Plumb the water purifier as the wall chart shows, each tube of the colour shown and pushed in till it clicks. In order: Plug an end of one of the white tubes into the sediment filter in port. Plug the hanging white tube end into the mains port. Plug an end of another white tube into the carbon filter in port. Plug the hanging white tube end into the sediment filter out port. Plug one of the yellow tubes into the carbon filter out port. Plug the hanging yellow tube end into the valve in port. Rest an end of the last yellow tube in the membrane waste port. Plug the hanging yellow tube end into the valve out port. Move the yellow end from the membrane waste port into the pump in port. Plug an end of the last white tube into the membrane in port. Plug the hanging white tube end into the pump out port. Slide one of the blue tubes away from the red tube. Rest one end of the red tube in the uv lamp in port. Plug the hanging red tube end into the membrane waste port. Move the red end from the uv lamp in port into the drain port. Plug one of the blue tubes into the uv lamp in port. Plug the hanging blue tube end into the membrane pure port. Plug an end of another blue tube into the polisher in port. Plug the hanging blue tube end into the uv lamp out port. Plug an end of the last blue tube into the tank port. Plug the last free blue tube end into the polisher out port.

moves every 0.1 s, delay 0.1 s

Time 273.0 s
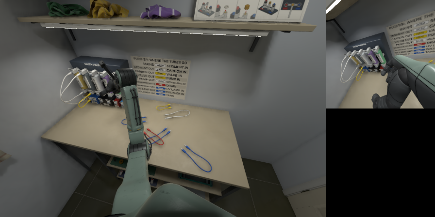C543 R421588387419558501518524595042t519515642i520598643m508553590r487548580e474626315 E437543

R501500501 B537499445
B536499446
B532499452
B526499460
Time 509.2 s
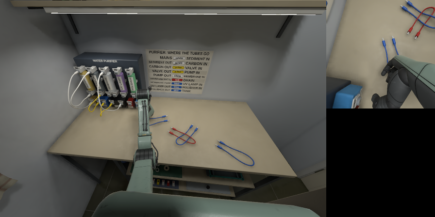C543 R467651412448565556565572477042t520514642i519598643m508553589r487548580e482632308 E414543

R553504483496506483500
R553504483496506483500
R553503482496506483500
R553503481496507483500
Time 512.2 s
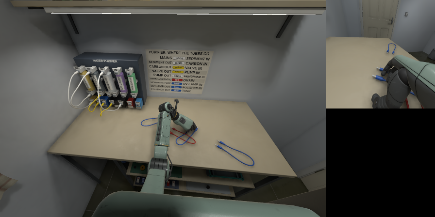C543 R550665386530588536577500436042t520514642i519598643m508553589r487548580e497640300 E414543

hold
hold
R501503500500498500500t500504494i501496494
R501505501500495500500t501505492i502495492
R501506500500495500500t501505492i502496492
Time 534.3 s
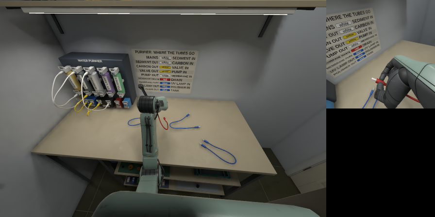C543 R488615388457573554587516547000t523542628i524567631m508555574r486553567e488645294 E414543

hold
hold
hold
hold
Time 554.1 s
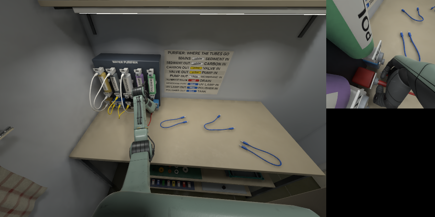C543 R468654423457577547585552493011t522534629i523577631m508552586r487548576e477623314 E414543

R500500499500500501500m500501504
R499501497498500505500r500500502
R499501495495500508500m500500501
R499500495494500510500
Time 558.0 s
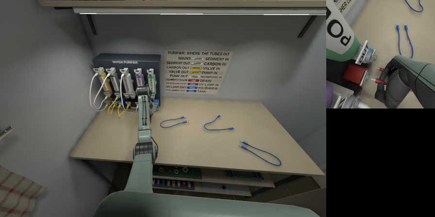C543 R467652415446573541577563489000t522542628i525567630m508554576r487552567e481625313 E414543

R497470487503499506500
R496463494504500513500
R496457500503499520500
R495452504502499526500
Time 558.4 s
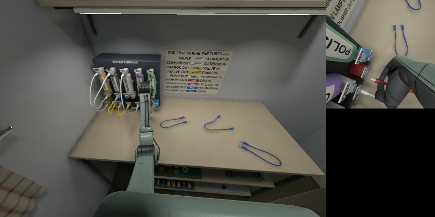C543 R465638410436563544567574492000t522542628i525567630m508554576r487552567e483628311 E414543

R494449505502499528500
R493446501501499527500
R492444496501498526500
R492444494501498525500
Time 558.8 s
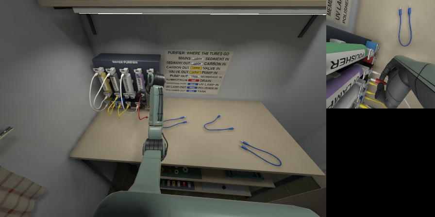C543 R461614411417532545533594495000t522542628i525567630m508554576r487552567e492622316 E414543

R492446493500498523500
R492447493499498522500
R493456498500498519500
R495467506500499514500
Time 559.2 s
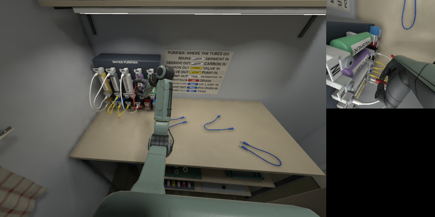C543 R457588408410501543498600495000t522542628i525567630m508554576r487552567e500616319 E414543

R498481510500499508500
R500492511
R501499508
hold
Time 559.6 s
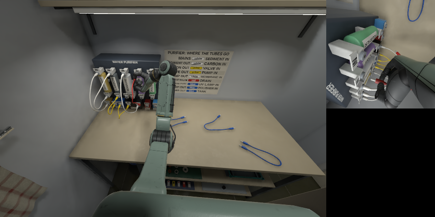C543 R456583412410494542491599495000t522542628i525567630m508554576r487552567e501612321 E414543

hold
hold
hold
hold
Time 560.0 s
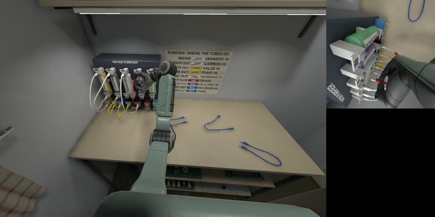C543 R456583413410494542491599495000t522542628i525567630m508554576r487552567e501611321 E414543

hold
hold
hold
hold
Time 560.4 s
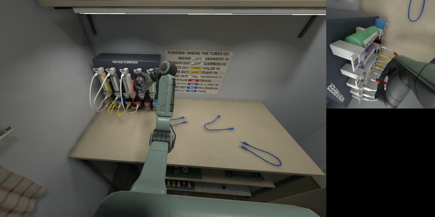C543 R456583413410494542491599495000t522542628i525567630m508554576r487552567e501611321 E414543

hold
hold
hold
R500499506497499500500
R501499511494498500500
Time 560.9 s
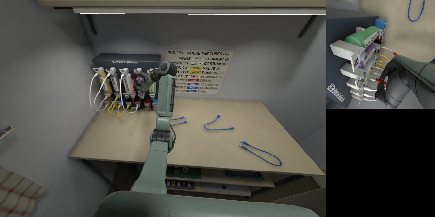C543 R456583413410494542491599494000t522542628i525567630m508554576r487552567e501611321 E414543

R501500511494498500500
R501500510496499500500
R501499507
R501499504
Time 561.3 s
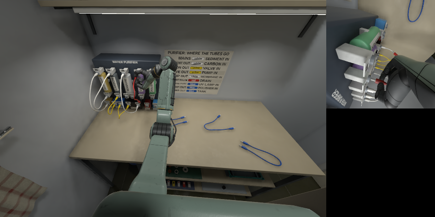C543 R457583418408497540491599487000t522542628i525567630m508554576r487552567e501604325 E414543

R500499502
R500500501
hold
hold
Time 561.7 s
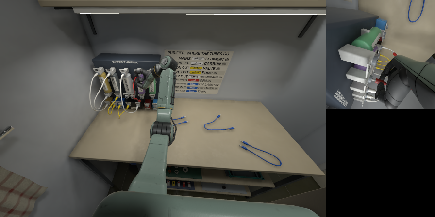C543 R457583419409497540491599487000t521542628i525567630m508554576r487552567e501602326 E414543

hold
hold
hold
R499500500t506527483
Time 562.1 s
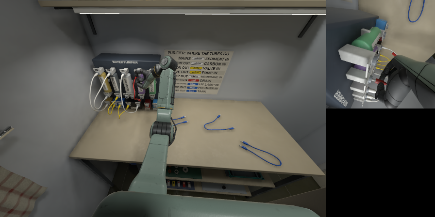C543 R457583419409497541491599487000t521542628i525567630m508554576r487552567e501603325 E414543

hold
hold
hold
hold
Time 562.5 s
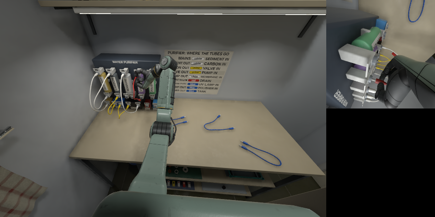C543 R457583419409497541491599487000t521542628i525567630m508554576r487552567e501603326 E414543

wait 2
R500500501
R500500501501500499500
R500500503
R500500504500500500500
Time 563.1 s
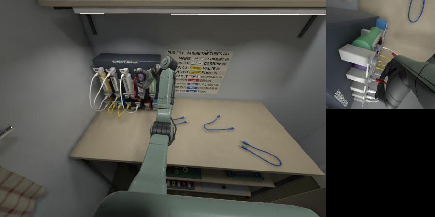C543 R457583419409498541492599488000t521542628i525567630m508554576r487552567e501603326 E414543

R501500505
R501500506
hold
hold
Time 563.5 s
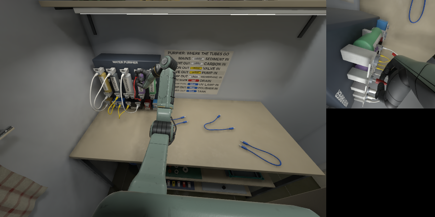C543 R457583420409498540492599488000t521542628i525567630m508554576r487552567e501602326 E414543

hold
hold
hold
hold
R499500503
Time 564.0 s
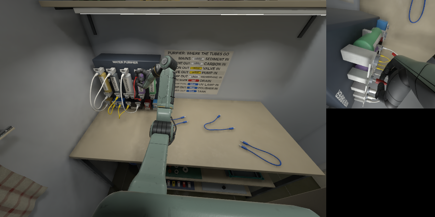C543 R457583420409498541492599488000t521542628i525567630m508554576r487552567e501602326 E414543

R499499501
R499499502
R499499504
R500499505
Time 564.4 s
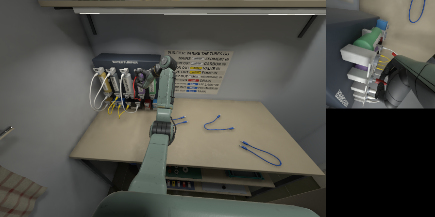C543 R457583420409498541492599488000t521542628i525567630m508554576r487552567e501602326 E414543

R500500506
hold
R500500504
hold
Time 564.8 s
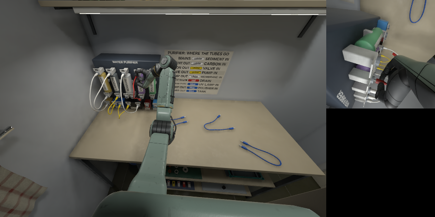C543 R457583421409498541492599488000t521542628i525567630m508554576r487552567e501601326 E414543

hold
hold
hold
hold
R500500501
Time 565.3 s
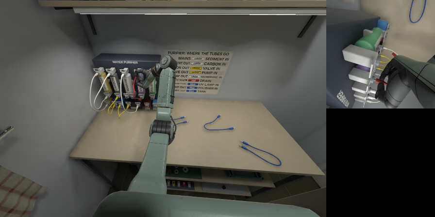C543 R457583421409498541492599488000t521542628i525567630m508554576r487552567e501601326 E414543

hold
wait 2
R500500500
hold
hold
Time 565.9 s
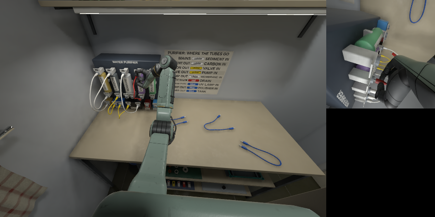C543 R457583420409498541492599488000t521542628i525567630m508554576r487552567e501601326 E414543

hold
R500500501t505520489i504482489
R500500502t501506497i501494497
R499499503t500499500i500499500
R499499503i500500499
Rt501499500i500500499
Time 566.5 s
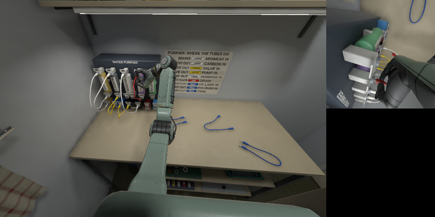C543 R457583421409498541492599488001t521541628i524568631m508554576r487552567e501601326 E414543

hold
Rt501497500i500502500
Rt501493500i499508500m500499505r500498504
Rt501489501i498513500m500498508r500499506
